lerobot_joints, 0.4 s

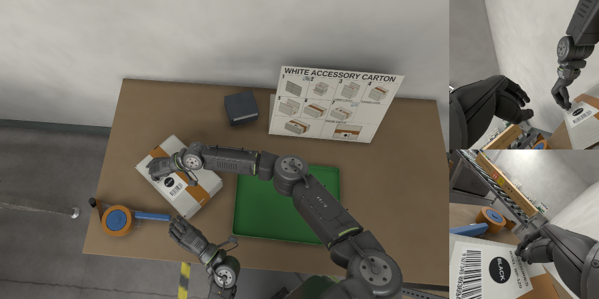R joints 64 14 -78 59 98 -30 -40, 631 60 120, 16 30 -94, 43 84 34, 0, tips 12 45 102, 22 39 102, 3 40 104, -10 42 102, -23 74 92. L joints -3 13 -49 126 -78 -67 67, 442 72 210, 82 19 -54, -52 -13 -84, 12, tips 12 -27 104, 18 -52 105, 4 -52 105, -10 -51 102, -23 -54 92. Torso joints 740. Base. Camera 311 -4 1066, 26 -19 -95, -59 -81 0
{"right_j1.pos": 63.6, "right_j2.pos": 14.3, "right_j3.pos": -77.8, "right_j4.pos": 58.8, "right_j5.pos": 98.4, "right_j6.pos": -29.9, "right_j7.pos": -40.2, "right_grip.pos": 0, "right_thumb_x.pos": 12.4, "right_thumb_y.pos": 45.3, "right_thumb_z.pos": 102.3, "right_index_x.pos": 21.5, "right_index_y.pos": 39.5, "right_index_z.pos": 102.2, "right_middle_x.pos": 3.0, "right_middle_y.pos": 40.1, "right_middle_z.pos": 104.0, "right_ring_x.pos": -10.0, "right_ring_y.pos": 41.9, "right_ring_z.pos": 102.2, "right_little_x.pos": -22.9, "right_little_y.pos": 74.2, "right_little_z.pos": 91.9, "left_j1.pos": -3.2, "left_j2.pos": 13.2, "left_j3.pos": -49.4, "left_j4.pos": 125.6, "left_j5.pos": -78.0, "left_j6.pos": -66.6, "left_j7.pos": 67.1, "left_grip.pos": 15, "left_thumb_x.pos": 12.2, "left_thumb_y.pos": -26.9, "left_thumb_z.pos": 104.5, "left_index_x.pos": 17.5, "left_index_y.pos": -51.8, "left_index_z.pos": 105.1, "left_middle_x.pos": 3.6, "left_middle_y.pos": -51.9, "left_middle_z.pos": 104.8, "left_ring_x.pos": -10.5, "left_ring_y.pos": -51.5, "left_ring_z.pos": 102.0, "left_little_x.pos": -22.9, "left_little_y.pos": -54.1, "left_little_z.pos": 91.9, "t1.pos": 740.1, "forward.pos": 0.0, "left.pos": 0.0, "turn_left.pos": 0.0}

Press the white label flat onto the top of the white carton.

{"right_j1.pos": 62.5, "right_j2.pos": 12.8, "right_j3.pos": -77.2, "right_j4.pos": 56.7, "right_j5.pos": 98.7, "right_j6.pos": -29.6, "right_j7.pos": -42.0, "right_grip.pos": 0, "right_thumb_x.pos": 8.2, "right_thumb_y.pos": 37.3, "right_thumb_z.pos": 104.5, "right_index_x.pos": 21.4, "right_index_y.pos": 40.7, "right_index_z.pos": 102.2, "right_middle_x.pos": 2.9, "right_middle_y.pos": 41.1, "right_middle_z.pos": 104.8, "right_ring_x.pos": -10.1, "right_ring_y.pos": 42.1, "right_ring_z.pos": 102.3, "right_little_x.pos": -23.5, "right_little_y.pos": 74.3, "right_little_z.pos": 92.1, "left_j1.pos": -3.1, "left_j2.pos": 13.2, "left_j3.pos": -49.3, "left_j4.pos": 125.5, "left_j5.pos": -77.9, "left_j6.pos": -66.5, "left_j7.pos": 67.1, "left_grip.pos": 15, "left_thumb_x.pos": 12.2, "left_thumb_y.pos": -27.0, "left_thumb_z.pos": 104.5, "left_index_x.pos": 17.5, "left_index_y.pos": -51.8, "left_index_z.pos": 105.1, "left_middle_x.pos": 3.7, "left_middle_y.pos": -51.0, "left_middle_z.pos": 104.8, "left_ring_x.pos": -10.0, "left_ring_y.pos": -51.6, "left_ring_z.pos": 101.7, "left_little_x.pos": -23.7, "left_little_y.pos": -53.7, "left_little_z.pos": 91.9, "t1.pos": 740.0, "forward.pos": 0.0, "left.pos": 0.0, "turn_left.pos": 0.0}
